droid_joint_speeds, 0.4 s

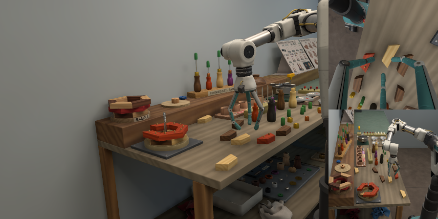R joints 103 59 -114 124 -94 81 -100, 364 -227 66, -2 -10 -99, 96 -27 1, 58, tips 0 -36 199, 30 18 200, -31 18 200. Torso joints 379. Base. Camera -88 832 403, 62 -75 -22, -78 -62 -7

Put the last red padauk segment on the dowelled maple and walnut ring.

[0.02, 0.11, -0.14, 0.21, -0.14, 0.02, 0.02, 0.67, 0.000, 0.000, 0.000, 0.000, 0.000, 0.000, 0.000, 0.000, 0.000, 0.000, 0.000, 0.000, 0.000]
